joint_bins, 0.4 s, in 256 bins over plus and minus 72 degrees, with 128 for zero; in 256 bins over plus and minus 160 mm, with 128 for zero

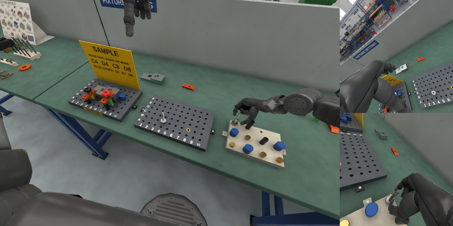R joints 95 58 -111 101 95 -33 14, 491 -207 64, -12 21 -97, 87 49 0, 23, tips 15 21 124, 15 73 125, 7 44 74, -10 40 66, -21 39 60. L joints 121 41 -72 103 87 -104 60, 429 165 429, 0 0 -100, -100 0 0, 96, tips 15 12 123, 21 -106 124, 4 -106 125, -13 -107 122, -28 -104 102. Torso joints 336. Base. Head 12 50. Camera 74 15 542, 62 13 -77, 20 -98 0

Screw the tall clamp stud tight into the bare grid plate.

124 126 126 125 128 133 126 62 128 128 128 128 128 128 128 128 128 128 128 128 128 128 128 128 128 128 129 128 128 128 255 128 128 128 128 128 128 128 128 128 128 128 128 128 128 128 130 128 128 128 128 128
